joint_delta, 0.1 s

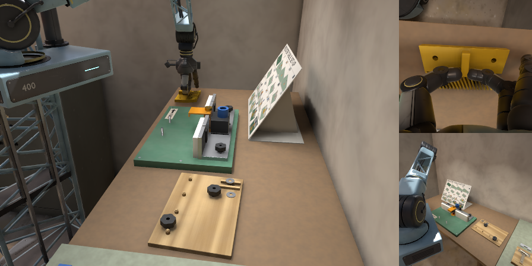R joints -62 62 32 91 -45 41 3, 134 724 25, 0 0 -100, -39 92 0, 8, tips 0 -18 157, 30 110 169, 0 13 160, -30 112 168. Torso joints 582. Base. Camera 943 -490 518, -47 77 -44, 86 52 -1

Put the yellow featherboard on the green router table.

R502491504503505507497492t500510495i500493504m500482490r500494504 B500500500
